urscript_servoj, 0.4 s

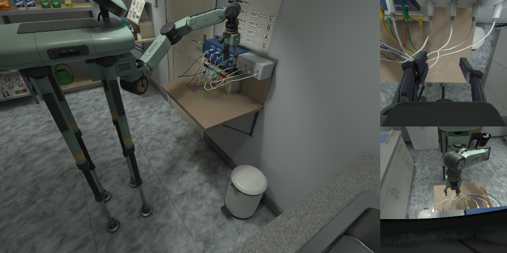R joints -30 120 76 75 -111 -105 -54, 762 -126 1096, 13 0 -99, 3 -100 0, 64. Torso joints 598. Base. Camera -9 -960 1495, 41 66 -63, 86 -51 2
servoj([-0.5250, 2.0947, 1.3190, 1.3169, -1.9330, -1.8379, -0.9383])
rq_move(118)
set_torso([0.598])
set_base([0.000, 0.000, 0.0000])

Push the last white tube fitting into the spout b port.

servoj([-0.6770, 2.0841, 1.1209, 1.5600, -1.9678, -1.8926, -1.0732])
rq_move(5)
set_base([0.000, 0.000, -0.0001])
